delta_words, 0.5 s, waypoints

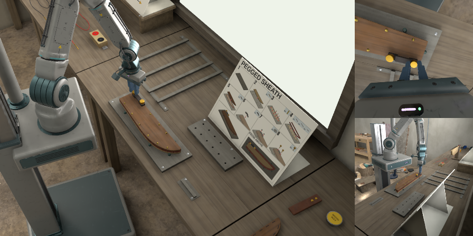R -198 1321 1325, 0 100 1, -81 -1 59, 18. Base. Camera 2190, -1 75 66, 100 1 0

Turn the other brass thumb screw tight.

R down 2 cw 6 open 15 B500500500
